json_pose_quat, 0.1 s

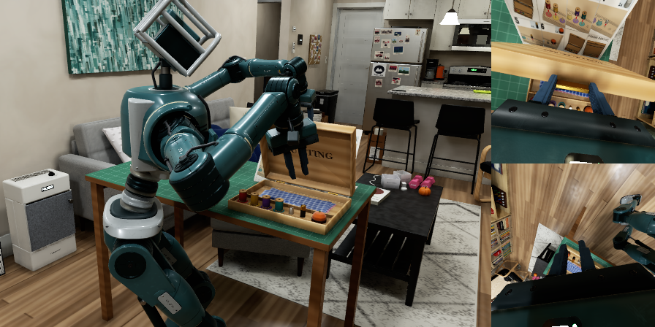R 322 -342 299, 30 13 -94, -95 5 -30, 22. L 519 129 332, 31 31 -90, 70 -71 0, 60. Base. Camera -38 -1190 594, 25 92 -29, 97 -25 3
{"right": {"position": [0.322, -0.342, 0.299], "rotation": [0.157, -0.686, 0.709, -0.057], "gripper": 0.022}, "left": {"position": [0.519, 0.129, 0.332], "rotation": [0.087, -0.901, -0.371, -0.209], "gripper": 0.060}, "base": [0.000, 0.000, 0.000]}

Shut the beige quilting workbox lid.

{"right": {"position": [0.322, -0.342, 0.300], "rotation": [0.157, -0.686, 0.708, -0.057]}, "left": {"position": [0.479, 0.090, 0.306], "rotation": [0.078, -0.904, -0.373, -0.193], "gripper": 0.051}}
